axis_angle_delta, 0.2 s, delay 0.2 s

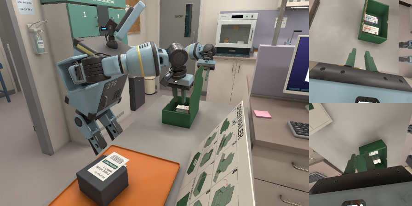R 616 -243 200, 2 27 -96, -99 13 2, 26. L 637 220 179, -2 -63 -77, -100 1 2, 26. Base. Camera 817 -966 506, -37 84 -40, 91 41 -1

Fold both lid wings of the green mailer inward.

right position: 3.3 4.5 -0.3; rotation: -0.02 -0.03 1.00 7.4
left position: 1.0 -5.0 -0.3; rotation: -0.46 0.46 0.76 0.5
base: 0.0 0.0 0.0
